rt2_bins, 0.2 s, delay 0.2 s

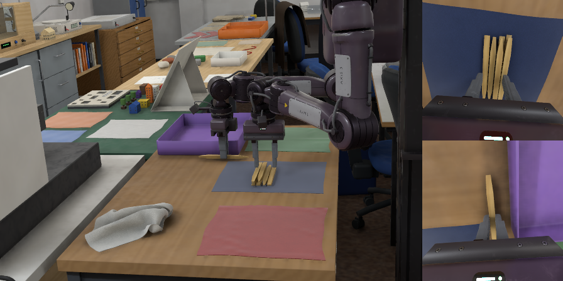R 452 -164 20, -1 0 -100, -5 -100 0, 11. L 305 -19 42, 0 0 -100, 100 -1 0, 40. Base. Camera 94 1630 618, 21 -93 -29, -98 -20 -7

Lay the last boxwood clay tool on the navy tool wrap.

0 128 129 139 128 128 128 235 128 129 138 128 128 128 162 128 128 128
